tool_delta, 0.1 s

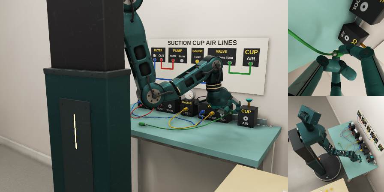R 367 289 1056, 63 67 39, 54 -74 39, 23, tips 0 29 106, 13 8 150, -13 7 150. Base. Camera 376, 0 20 98, 100 0 0

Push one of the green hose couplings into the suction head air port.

R493518522504516484486t500500500i483490489m517490489 B500500500
